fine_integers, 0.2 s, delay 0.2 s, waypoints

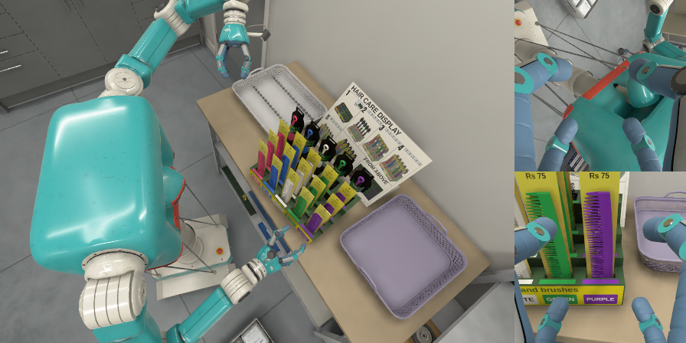R 447 -218 185, 90 42 -15, 20 -68 -70, 84, tips 0 -49 123, 49 0 123, 0 49 123, -49 0 123. L 365 234 460, -17 -69 -71, 56 -66 50, 60, tips 0 37 123, 36 0 123, 0 -37 123, -36 0 123. Base. Camera 276 -353 981, 14 44 -89, 97 -23 4
44738,-21789,18540,-19083,3434,-13643,8448,0,-4929,12269,4890,0,12304,0,4858,12280,-4851,0,12269,36522,23398,45978,23262,6392,-4903,5976,0,3659,12316,3641,0,12317,0,-3656,12299,-3629,0,12333,0,0,0

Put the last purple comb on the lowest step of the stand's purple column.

43850,-22326,19469,-19036,3382,-13718,8579,0,-5036,12264,4855,0,12305,0,4831,12280,-4824,0,12270,36580,23317,45991,23302,6444,-4926,5962,0,3639,12309,3658,0,12260,0,-3668,12292,-3689,0,12311,-87,-4,1
